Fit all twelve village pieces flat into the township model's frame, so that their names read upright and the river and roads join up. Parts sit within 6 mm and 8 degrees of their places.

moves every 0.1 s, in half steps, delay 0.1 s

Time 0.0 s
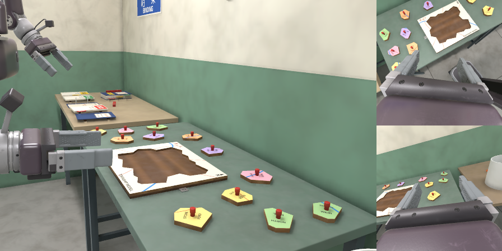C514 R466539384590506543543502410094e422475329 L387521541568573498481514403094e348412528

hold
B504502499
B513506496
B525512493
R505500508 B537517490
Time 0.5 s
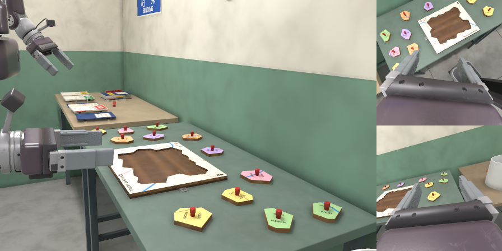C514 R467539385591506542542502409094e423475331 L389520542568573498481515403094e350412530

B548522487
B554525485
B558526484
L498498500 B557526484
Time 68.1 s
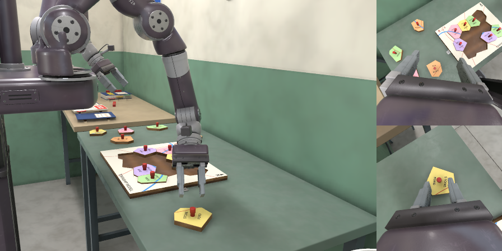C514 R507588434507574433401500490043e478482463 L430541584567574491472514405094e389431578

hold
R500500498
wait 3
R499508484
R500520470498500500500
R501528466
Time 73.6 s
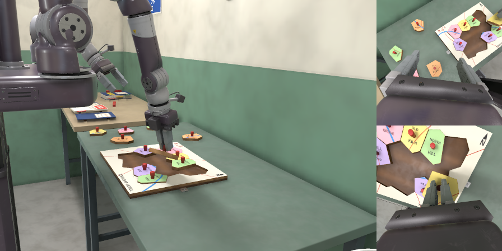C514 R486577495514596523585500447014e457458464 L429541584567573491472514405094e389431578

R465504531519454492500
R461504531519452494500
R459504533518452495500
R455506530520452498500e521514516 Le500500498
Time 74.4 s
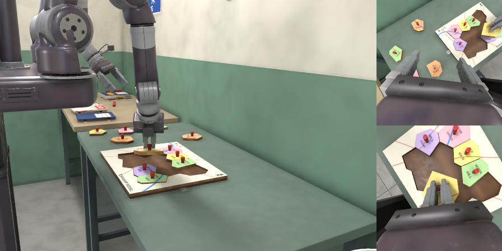C514 R471579509497587550600500508014e462462470 L429541584567573491472514405094e389431577

R450506526519450508500
R450508522517452509500
R457516516515454509500
R465526511511456509500
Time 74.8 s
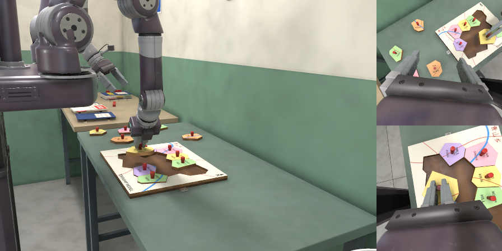C514 R459581516472578556589500545014e467468475 L429541584567573491472514405094e389431577

R476528504507468507500
R488522497504482504500
R494510496
hold
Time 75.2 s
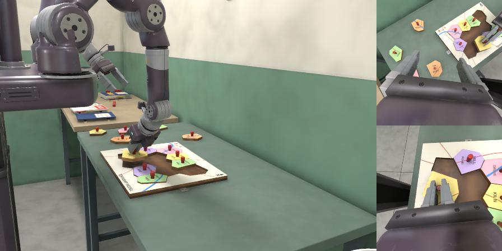C514 R454587518456573552576501565014e471477479 L430541584567574491472514405094e389431577

R498500496
hold
hold
R500504496502498498500
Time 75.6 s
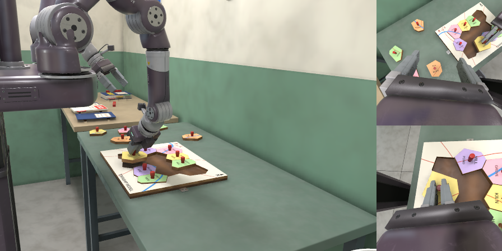C514 R454587517455573552576501565014e471477479 L429541584567573491472514405094e389431577

R502512494502498494500
R502514494
R500512496
R500510498
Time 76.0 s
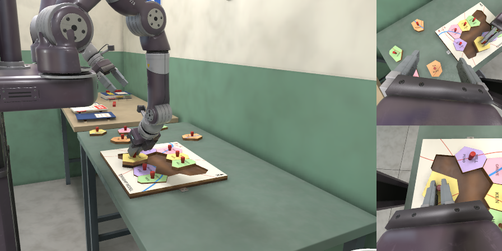C514 R455590517456574552575498566014e471479478 L429541584567573491472514405094e389431577

R500510498
R498512498
R498514496
R498510496
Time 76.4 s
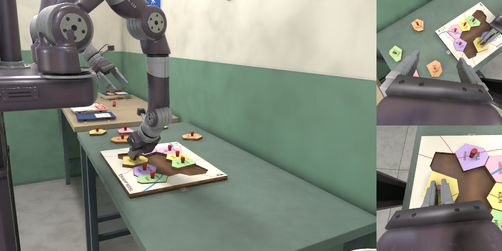C514 R455592517456574552575498566014e472482479 L429541584567573491472514405094e389431577

hold
hold
R498500498500500500529
hold
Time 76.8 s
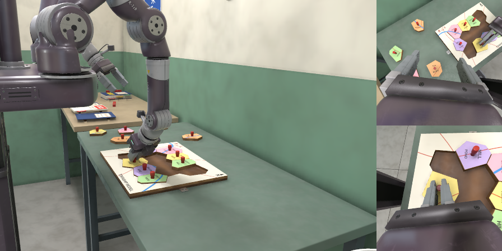C514 R455594517456574552575498566014e472483479 L429541584567573491472514405094e389431577

hold
hold
R500492498 L498500498500498500460
R500478498 L492506503498490500460
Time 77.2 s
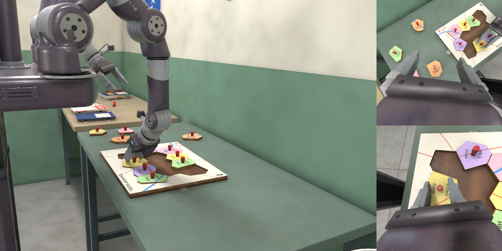C514 R454594517456574552575498566043e472483479 L429541584567573491472514405094e389431577

R502462494502502500500 L483514511498480500460
R511448489502510500500 L472528520496472498484
R526444480502520502500 L462540527496466498500
R547452468502528502500 L453550532496462498500
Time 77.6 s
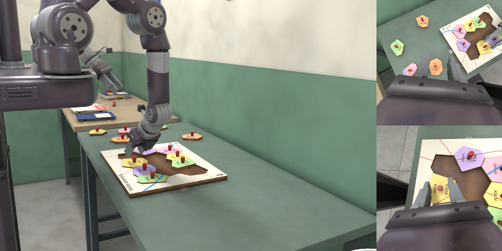C514 R456587516458573554577498563043e471476477 L426545587569573498484512402043e386434580

R566464453502534502500 L449554536496462498500
R581470440502538502500 L447556538496462498500
R588472435504538502500 L447556538496462500500
R592472431504538502500 L445558538496462500500
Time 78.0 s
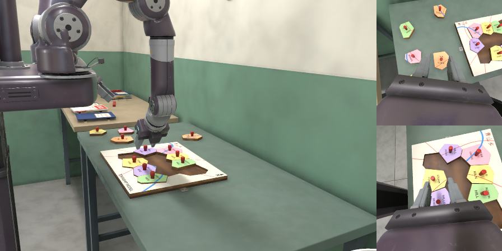C514 R468578507471572563590498544043e476469465 L416556595569571514511508401042e376446587

R592472431504538502500 L443558537498462498500
R594472431502538500500 L443558537498462498500
R594472431502540500500 L445558540498462498500
R594472429502538500500 L445558540498460496500
